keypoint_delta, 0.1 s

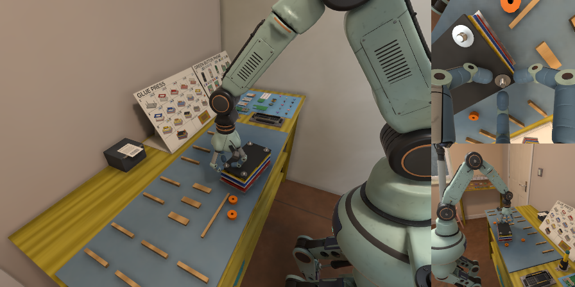R 14 487 551, -1 100 0, -97 -1 23, 32, tips 0 -24 133, 21 12 133, -21 12 133. Base. Camera 575, -3 58 82, 100 5 0

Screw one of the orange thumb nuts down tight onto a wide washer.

R501477496510500498490500503t500495500i505503500m496503500
